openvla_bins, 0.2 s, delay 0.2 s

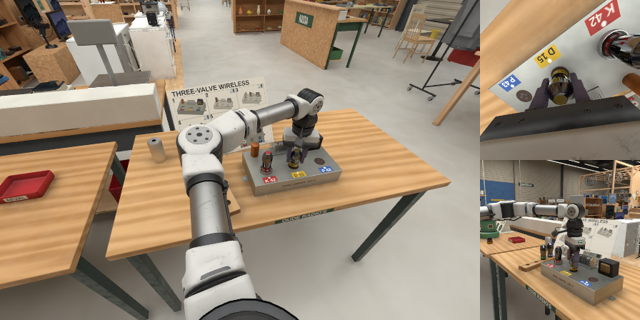R 203 -4 744, 0 74 67, -99 -8 9, 39. Base. Head 6 42. Camera 591, 0 -74 -67

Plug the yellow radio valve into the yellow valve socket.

128 128 128 128 128 128 149 128 128 128 128 128
